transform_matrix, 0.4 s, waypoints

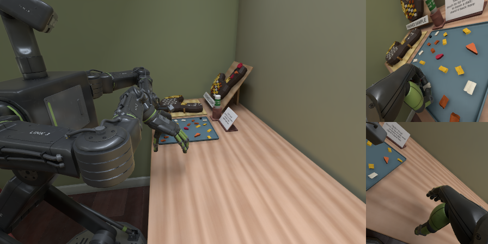R 401 70 87, -1 0 -100, 98 20 -1, 88, tips 15 -5 124, 21 98 125, 4 98 126, -12 99 122, -28 99 105. L 325 346 9, 0 1 -100, -31 -95 -1, 3, tips 18 -33 106, 18 -58 108, 6 -44 71, -10 -40 63, -21 -39 57. Base. Camera 538 -524 461, -13 90 -41, 99 13 -4
right matrix: -0.198 0.980 -0.007 0.401 0.980 0.198 -0.002 0.070 0.000 -0.007 -1.000 0.087; gripper: 0.088; thumb: 0.015 -0.005 0.124; index: 0.021 0.098 0.125; middle: 0.004 0.098 0.126; ring: -0.012 0.099 0.122; little: -0.028 0.099 0.105
left matrix: 0.951 -0.308 0.004 0.325 -0.308 -0.951 0.006 0.346 0.002 -0.007 -1.000 0.009; gripper: 0.003; thumb: 0.018 -0.033 0.106; index: 0.018 -0.058 0.108; middle: 0.006 -0.044 0.071; ring: -0.010 -0.040 0.063; little: -0.021 -0.039 0.057
base: 0.000 0.000 0.000

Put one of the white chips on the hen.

right matrix: -0.198 0.980 -0.007 0.400 0.980 0.198 -0.002 0.071 0.000 -0.007 -1.000 0.087; middle: 0.004 0.099 0.125; little: -0.028 0.100 0.105
left matrix: 0.864 -0.504 0.001 0.326 -0.504 -0.864 0.003 0.413 -0.001 -0.003 -1.000 0.035; gripper: 0.000; thumb: 0.018 -0.037 0.104; index: 0.019 -0.054 0.106; middle: 0.006 -0.044 0.067; ring: -0.010 -0.041 0.059; little: -0.021 -0.040 0.053
